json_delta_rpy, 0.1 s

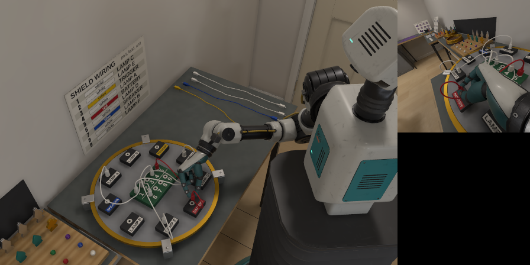R 373 -144 109, -6 76 -64, 100 9 1, 1, tips 14 36 125, 16 57 126, 7 45 62, -10 43 55, -22 42 51. Base. Camera 394 565 1142, -4 -69 -72, -100 6 0

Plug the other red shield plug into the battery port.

{"arm": {"position": {"x": 0.7, "y": -0.2, "z": -1.1}, "grip": 0.00}}
